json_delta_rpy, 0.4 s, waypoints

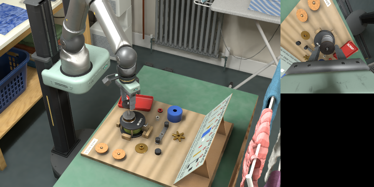R 463 -257 164, 0 0 -100, -86 52 0, 51. Camera 992 -1269 1190, -32 69 -65, 91 42 -1

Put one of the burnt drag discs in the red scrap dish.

{"arm": {"position": {"x": -0.7, "y": 25.5, "z": 39.8}, "rotation": {"roll": 0.0, "pitch": 0.1, "yaw": 0.0}, "grip": 0.43}}
